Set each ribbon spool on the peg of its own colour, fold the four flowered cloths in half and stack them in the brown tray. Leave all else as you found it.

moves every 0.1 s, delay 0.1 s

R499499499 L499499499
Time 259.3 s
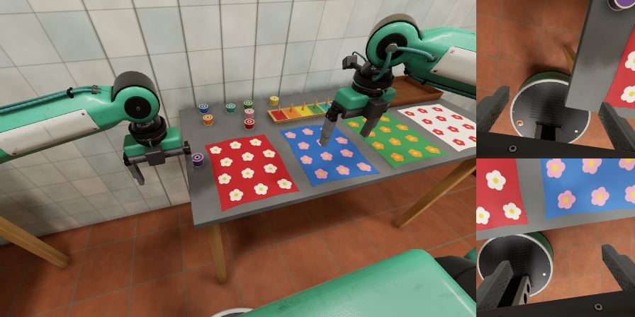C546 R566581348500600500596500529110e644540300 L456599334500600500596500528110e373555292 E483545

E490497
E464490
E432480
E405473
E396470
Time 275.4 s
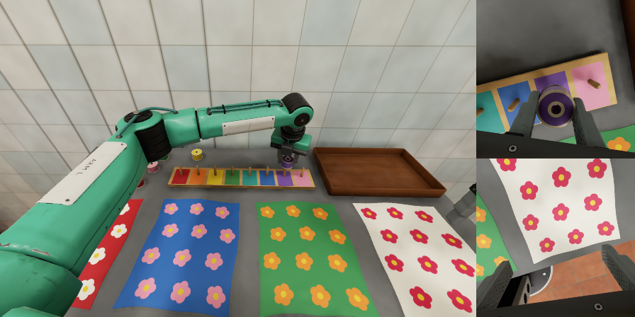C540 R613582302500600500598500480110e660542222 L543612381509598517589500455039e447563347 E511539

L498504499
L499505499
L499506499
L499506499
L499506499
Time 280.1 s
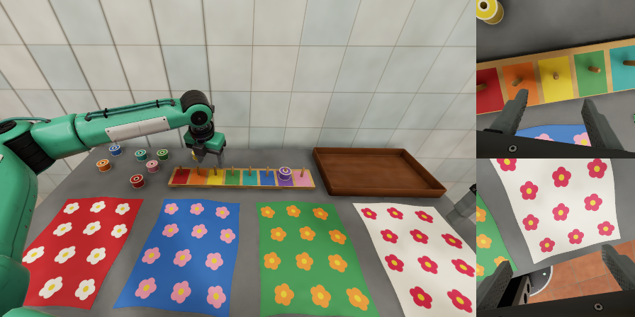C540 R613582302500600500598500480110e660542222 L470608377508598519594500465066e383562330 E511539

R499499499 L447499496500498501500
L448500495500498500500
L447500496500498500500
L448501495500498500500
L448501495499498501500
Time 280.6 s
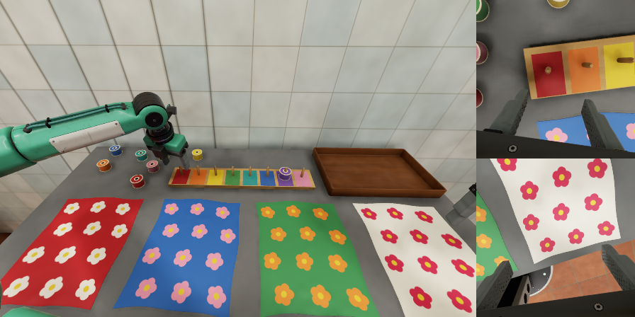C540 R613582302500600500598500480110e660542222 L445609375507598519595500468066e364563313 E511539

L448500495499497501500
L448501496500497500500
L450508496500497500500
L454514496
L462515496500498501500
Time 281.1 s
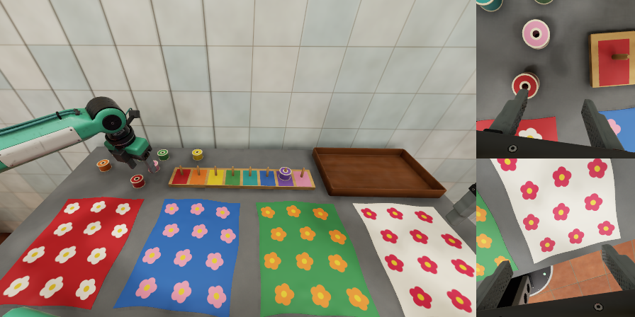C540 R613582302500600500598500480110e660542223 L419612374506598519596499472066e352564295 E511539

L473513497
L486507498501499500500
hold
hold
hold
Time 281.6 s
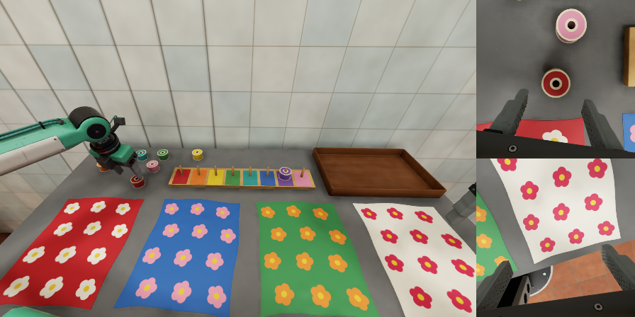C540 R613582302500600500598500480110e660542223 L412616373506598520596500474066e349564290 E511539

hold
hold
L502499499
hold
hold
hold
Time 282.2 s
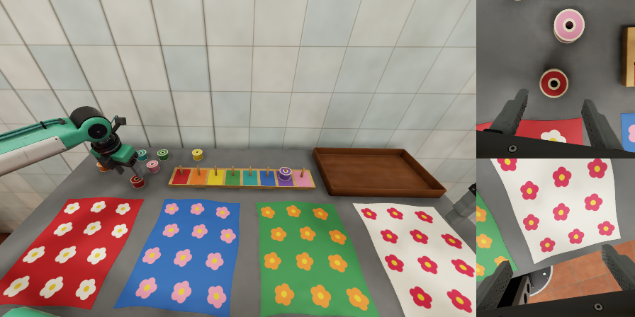C540 R613582302500600500598500480110e660542223 L412616373506598520596500474066e349564290 E511539

L500504501
L500509503499500500500e502499506
L499514505e504499508
L499517507
L500520505500500501500
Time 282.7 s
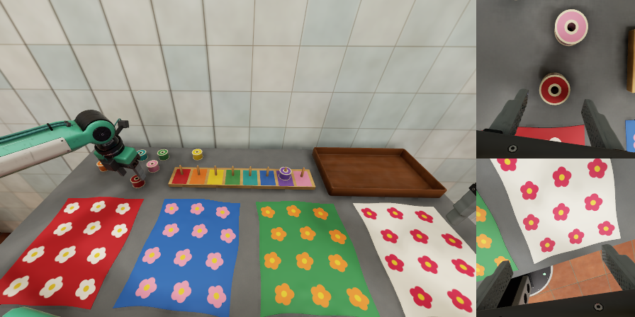C540 R613582302500600500598500480110e660542223 L412622375506598519596500474066e350564292 E511539

L501521504
L501517503
L500512501
L500505500
hold
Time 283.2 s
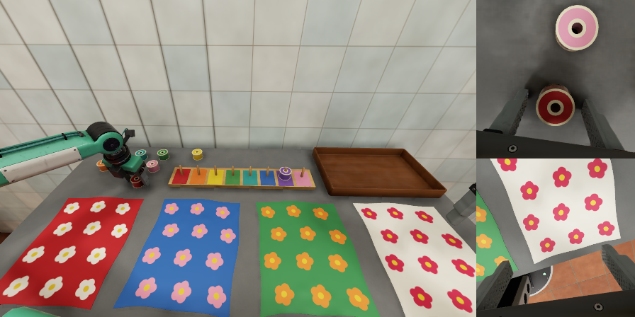C540 R613582302500600500598500480110e660542223 L412630377505598519596500474066e351566294 E511539

hold
L500499499500500500496
hold
L500499499500500500496
hold
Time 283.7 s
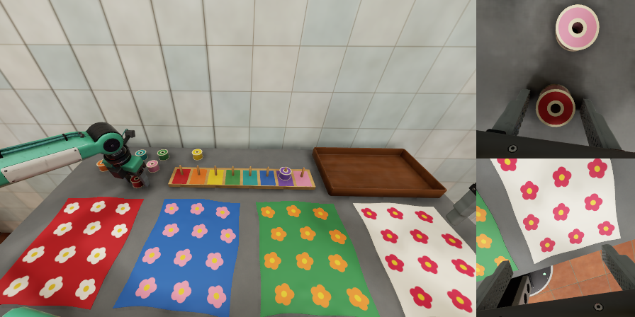C540 R613582302500600500598500480110e660542223 L412630377505598519596500474058e351566294 E511539

L500499499500500500496
hold
L500499499500500500496
hold
L500499499500500500496
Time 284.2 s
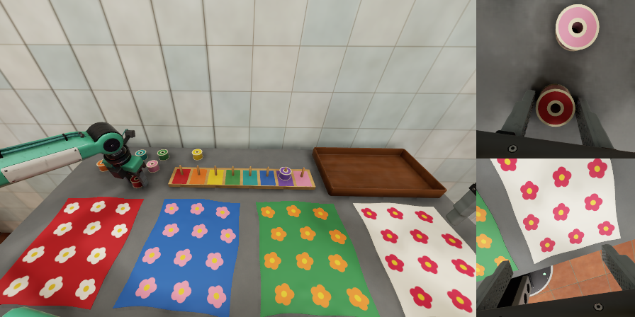C540 R613582302500600500598500480110e660542223 L412630377505598518596500474050e351566294 E511539

hold
L500499499500500500496
hold
L500499500500500500496
hold
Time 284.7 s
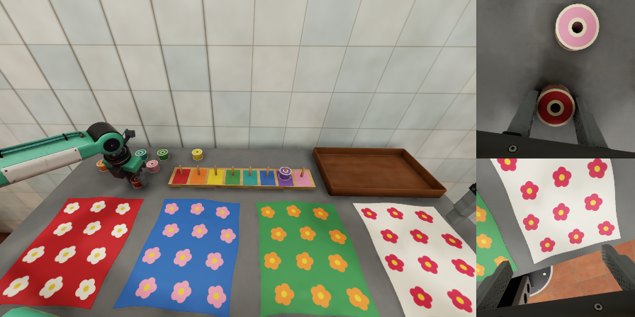C540 R613582302500600500598500480110e660542223 L412630377505598518596500474040e352566295 E511539

L500499499501500500496
hold
L500499499500500500496
L500499499500500500505
hold
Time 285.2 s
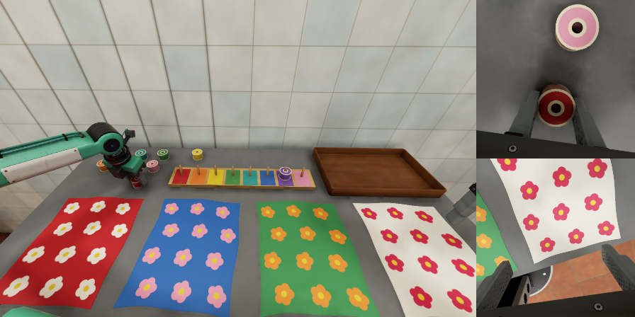C540 R613582302500600500598500480110e660542223 L412630377505598519596501474040e351566294 E511539

hold
L500490498
L500480496
L501468496
L503461498
L515462502500501500500
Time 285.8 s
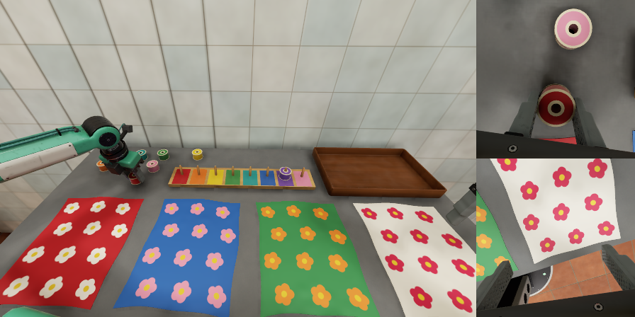C540 R613582302500600500598500480110e660542223 L413618376505598519596501474040e351564293 E511539

L527470507500502500500
L536480510499504500500e518495531
L540487511499505500500e520495533
L542493509500508500500e522497531
L542498507500511501500
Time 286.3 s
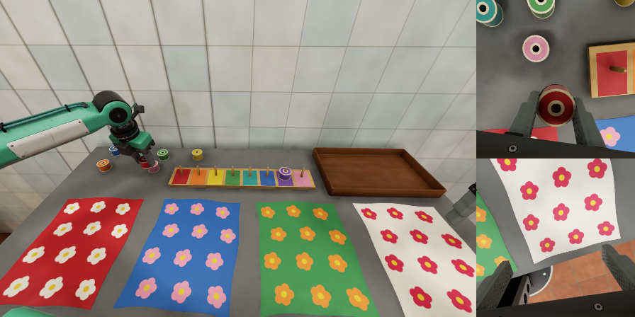C540 R613582302500600500598500480110e660542222 L431608381506598518594501465040e360562308 E511539

L541502507500510501500
L541504507500507500500
L534506505
L523507503
L511504501501501500500
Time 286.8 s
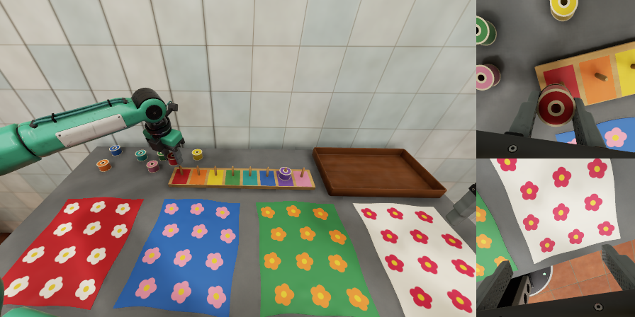C540 R613582302500600500598500480110e660542222 L450611384507598517590501456040e371563320 E511539

hold
L500499499
hold
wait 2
L499499499
L498499499
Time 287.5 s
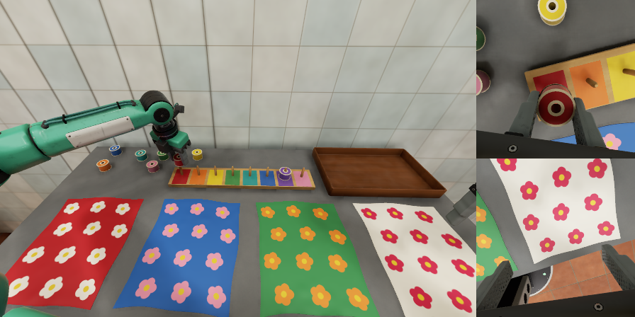C540 R613582302500600500598500480110e660542222 L451611384507598517589502455040e371564320 E511539

hold
hold
hold
L499500499
L497502500
L497504500
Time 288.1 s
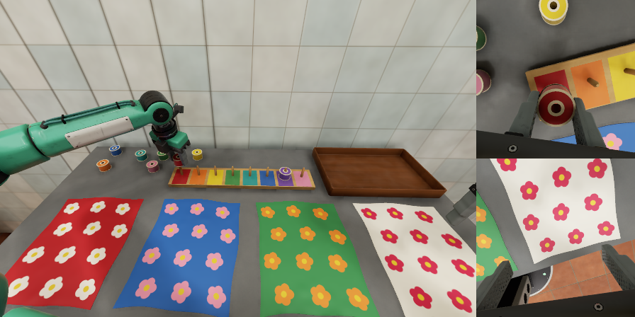C540 R613582302500600500598500480110e660542222 L450612384507598517589502455040e371564320 E511539

L499505499
L500506499
L500507499
L499508499
L499509499
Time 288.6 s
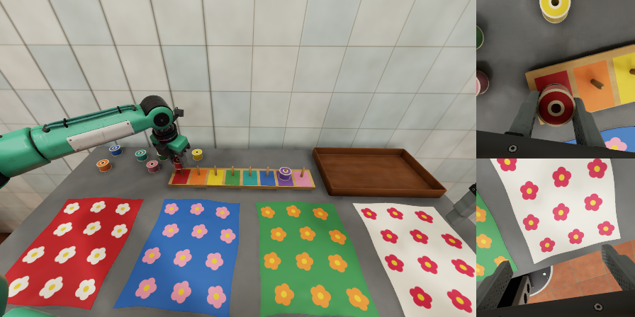C540 R613582302500600500598500480110e660542222 L450616384507598517589502455040e371565320 E511539

L500509499e501500501
L500509499
L500510499
L499511499
L500509499
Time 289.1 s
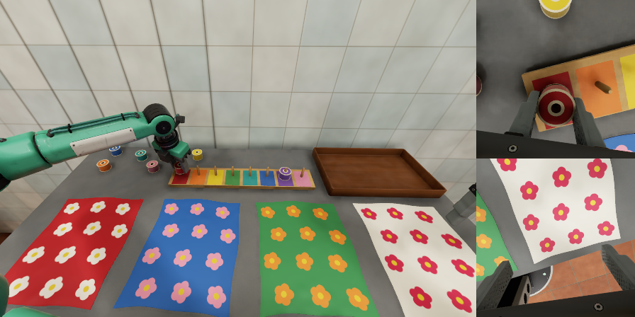C540 R613582302500600500598500480110e660542222 L450622384507598517589502455040e371567320 E511539

L500508499
L500507499
L500505499
hold
hold
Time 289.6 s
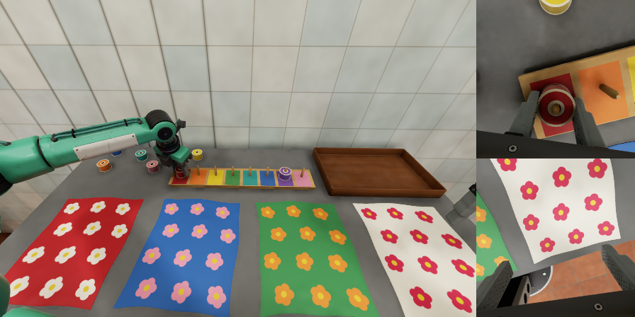C540 R613582302500600500598500480110e660542222 L450625384507598517589502455040e371568320 E511539

hold
L500499499500500500510
hold
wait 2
L499496499
L499490499
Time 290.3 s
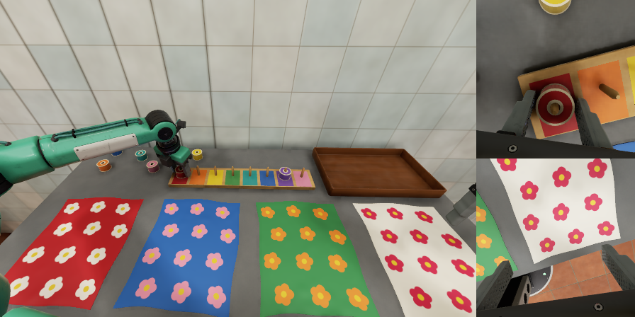C540 R613582302500600500598500480110e660542222 L450625384507598517589502455050e371568320 E511539

L500483499
L500477500
L500474500
L499475499
L500481499
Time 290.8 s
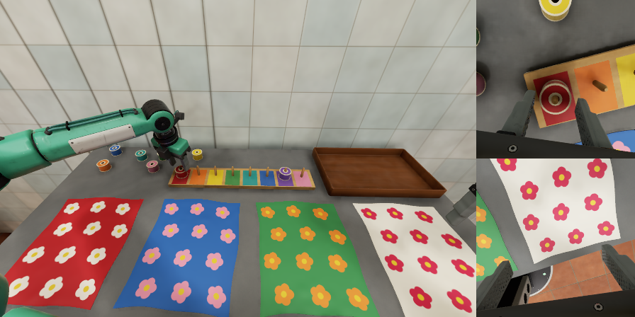C540 R613582302500600500598500480110e660542222 L450615384507598517589502455050e371564320 E511539

L499491499
hold
L499499500
hold
L496497500500500500516
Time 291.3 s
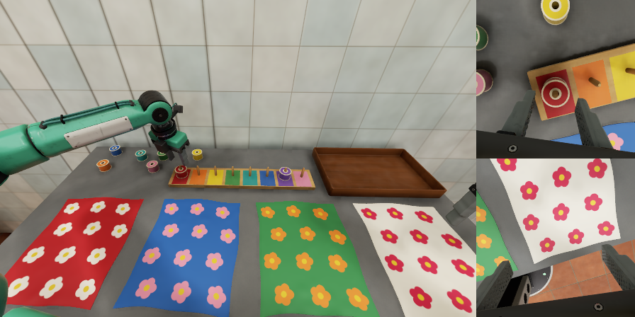C540 R613582302500600500598500480110e660542222 L450611384507598517589502455050e371564320 E511539

L487494502500499500500
L476492505500497499500e490495491
L465493508500495499500e486495486
L462496509500492499500
L466500508500489499500
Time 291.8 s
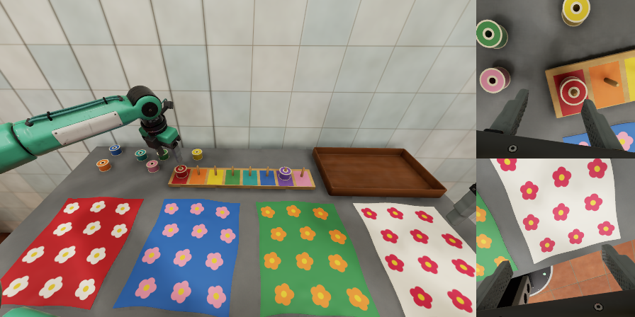C540 R613582302500600500598500480110e660542222 L439608387507598517592501460066e365562314 E511539

L468506507501489499500
L464512508501492500500
L466515507500495500500
L473515506
L485510503
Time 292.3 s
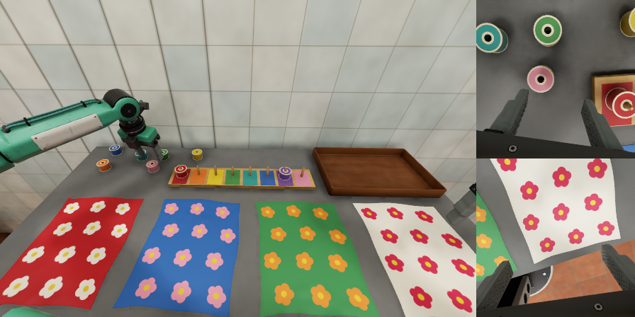C540 R613582302500600500598500480110e660542222 L421614392506598518596499473066e360564308 E511539

L494504501
hold
hold
hold
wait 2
L501499498
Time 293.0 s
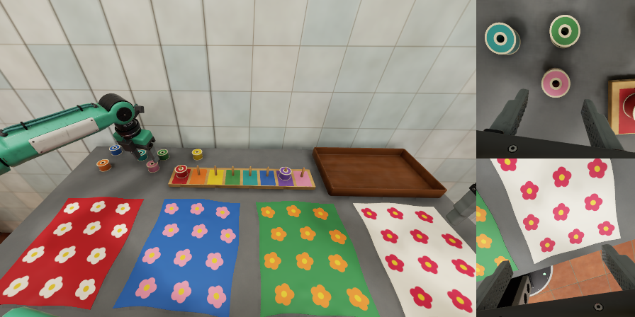C540 R613582302500600500598500480110e660542222 L419616393506598519596500474066e360565307 E511539

hold
L500499499
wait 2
L500503501
L500508503501500500500
L501514505
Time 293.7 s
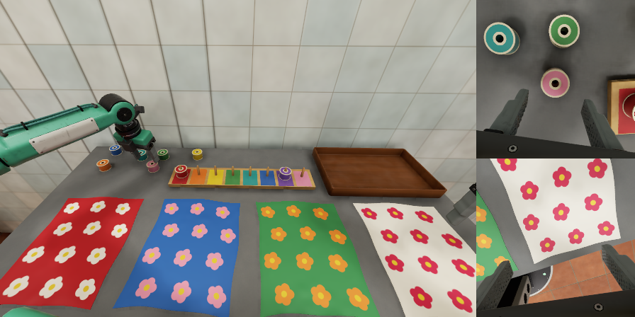C540 R613582302500600500598500480110e660542222 L419617393506598519596500473066e360565308 E511539

L501518506
L501521506e505504506
L501520505e505503506
L501516503
L500512501
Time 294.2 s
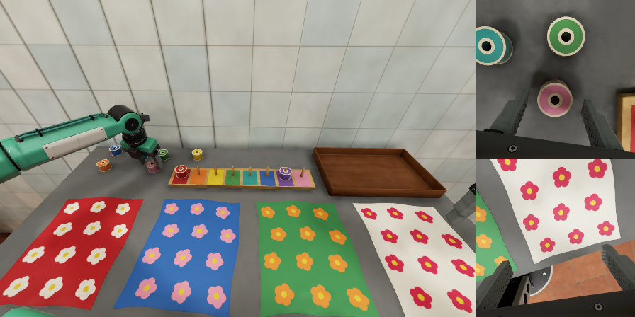C540 R613582302500600500598500480110e660542222 L419627397505598519596500474066e362568310 E511539

hold
L500501499
L501499499500500500496
hold
L500499499500500500496
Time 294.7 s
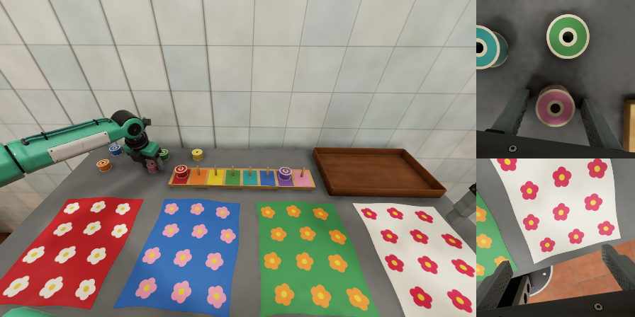C540 R613582302500600500598500480110e660542222 L420630397505598519596500474062e362568310 E511539

hold
L500499499500500500496
hold
L500499499500500500496
hold
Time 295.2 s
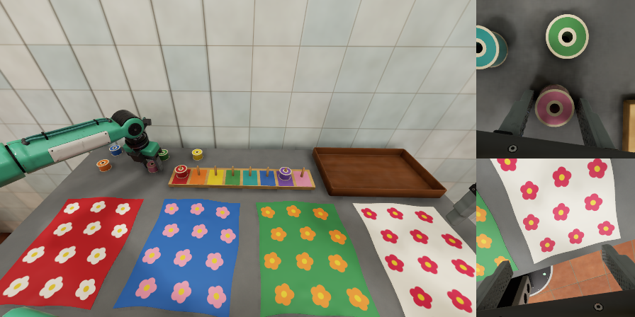C540 R613582302500600500598500480110e660542222 L420630397505598519596500474050e362568310 E511539

L499499499500500500496
hold
L500499499501500500496
hold
L500499499500500500496
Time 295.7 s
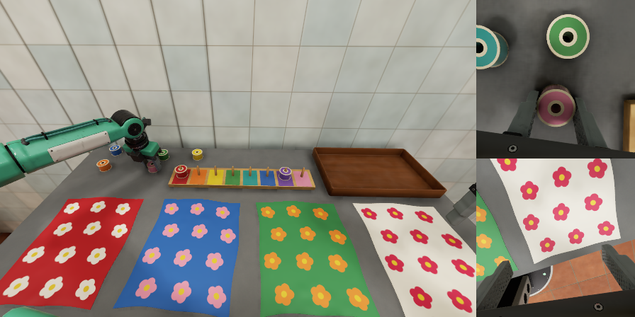C540 R613582302500600500598500480110e660542222 L420630397505598520596500474042e362568310 E511539

hold
L500499499500500500496
hold
L500499499500500500496
L500499499500500500505
hold
L500497499
L500488498
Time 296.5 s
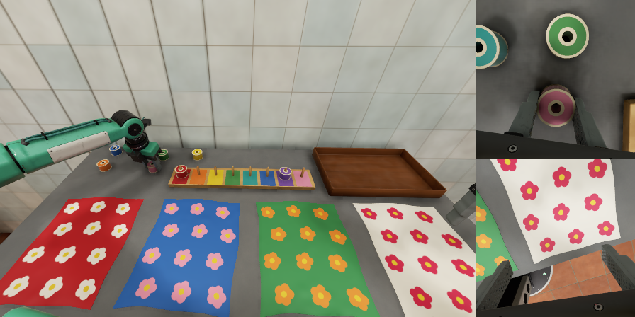C540 R613582302500600500598500480110e660542222 L420629397505598519596500474040e362568310 E511539

L500477497
L504464496500501500500
L510457496500502500500
L525461498500505500500
L539473499500508500500e517490521
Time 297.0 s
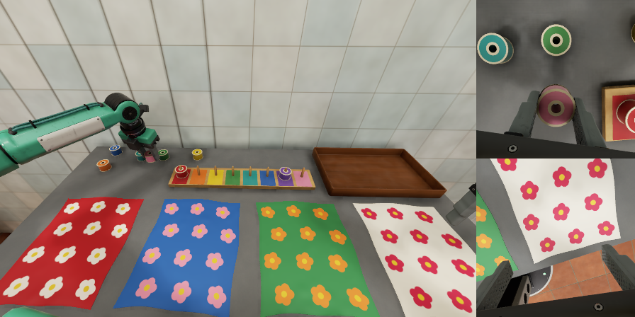C540 R613582302500600500598500480110e660542223 L425612395506598519595500470040e363564312 E511539

L549484499500509500500
L552493498500508500500
L553498497500507500500
L552499496500506500500
L552499495500505500500e529498524
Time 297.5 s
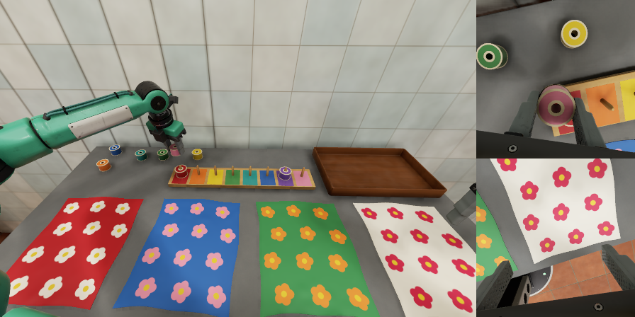C540 R613582302500600500598500480110e660542222 L454608394508598518590500456040e376563324 E511539

L552499495501504500500e532497524
L552499494501504499500e533498523
L551499494500503499500
L551499493500503499500
L552499493500503500500
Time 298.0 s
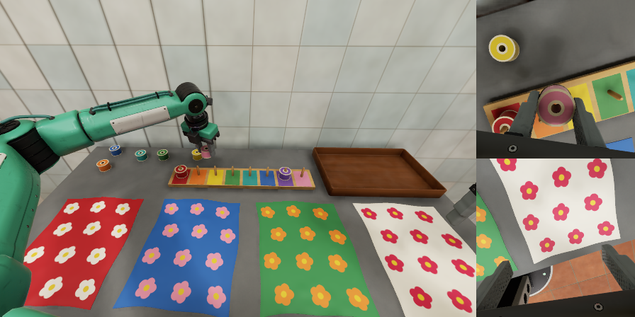C540 R613582302500600500598500480110e660542222 L479608391509598518587500451040e393562336 E511539

L552499493500503500500e540499519
L552499492501503500500e542498517
L550499492501503499500e540499514
L551499492500503499500e543500513
L550499493500503500500e545498511
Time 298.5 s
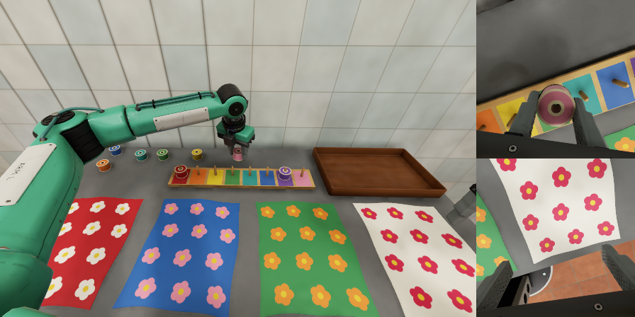C540 R613582302500600500598500480110e660542222 L510608387510598517584500446040e414561344 E511539

L551499492500503500500
L551499492501503500500
L551499492501504499500
L550499492500504499500
L550499493500504500500e548499499
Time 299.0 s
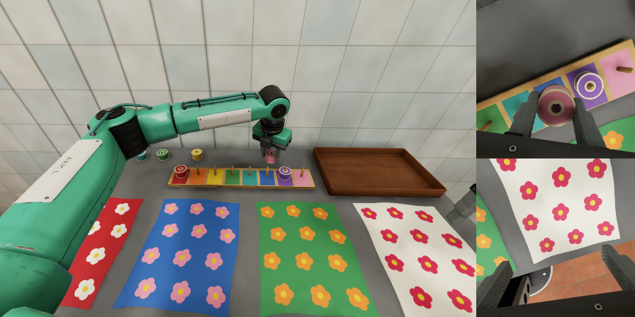C540 R613582302500600500598500480110e660542222 L534608384511598516581501441040e439561347 E511539

L550501493501505500500e550499497
L548503493501505500500e550502495
L538506494500505499500e539505495
L526506496500504499500e528503495
L512504498
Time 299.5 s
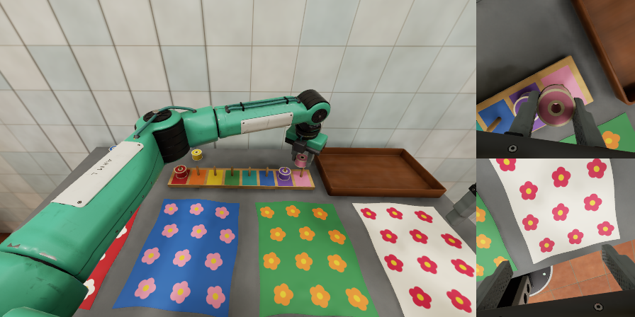C540 R613582302500600500598500480110e659542222 L557611381512598515576501434040e460562345 E511539

L503500499
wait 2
L499499499
hold
L498499499
hold
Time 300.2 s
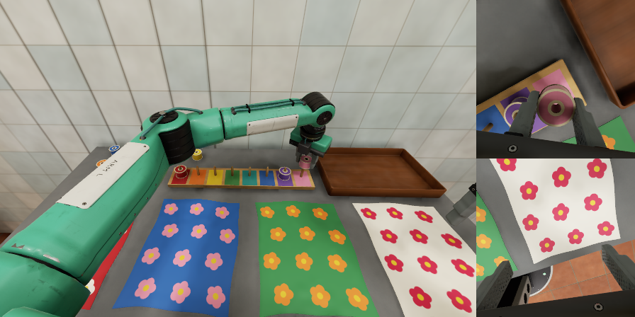C540 R613582302500600500598500480110e659542222 L558611381512598515575501434040e462562344 E511539

hold
hold
L498500500
L498501500
L499503499
L499504499
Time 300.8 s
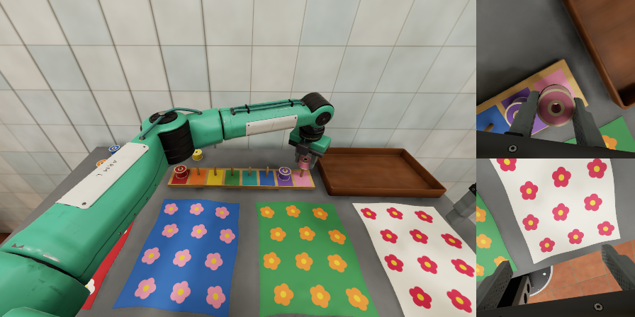C540 R613582302500600500598500480110e659542222 L558612381512598515575501434040e461562345 E511539

L499506499
L499507499
L499508499
L499508499
L498509499
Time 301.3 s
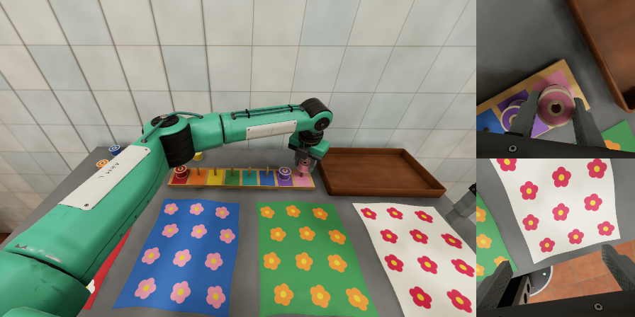C540 R613582302500600500598500480110e659542222 L558617381512598515575501434040e461565344 E511539

L498510499
L499510499
L499510499
L499509499
L499508499
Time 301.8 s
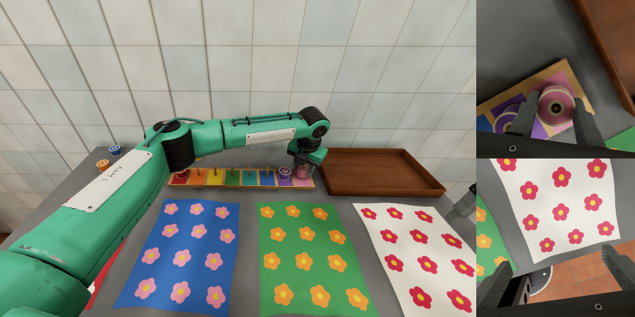C540 R613582302500600500598500480110e659542222 L558622381512598515575501434040e461568344 E511539

L499506499
L499504499
hold
hold
hold
